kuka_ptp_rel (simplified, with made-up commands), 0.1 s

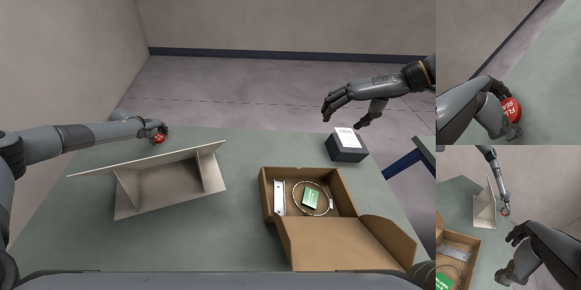R joints 93 113 -90 116 141 -61 -56, 468 -338 330, 2 7 -100, 39 92 7, 63, tips 17 7 124, 27 86 125, 6 87 125, -16 87 121. L joints 61 58 -92 75 82 -19 10, 672 283 18, -1 0 -100, -89 45 1, 61, tips 17 -7 124, 27 -85 125, 6 -85 125, -16 -86 121. Torso joints 691. Base. Head 0 52. Camera 125 0 659, 61 0 -79, 0 -100 0

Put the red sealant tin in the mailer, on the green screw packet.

R: GRIP(63.5)
L: GRIP(52.6)
L: SET_thumb({thumb_x 0.0, thumb_y -1.4, thumb_z 0.0})
L: SET_index({index_x -0.2, index_y 1.6, index_z 0.0})
L: SET_middle({middle_x 0.0, middle_y 1.5, middle_z 0.0})
L: SET_ring({ring_x 0.1, ring_y 1.6, ring_z 0.0})
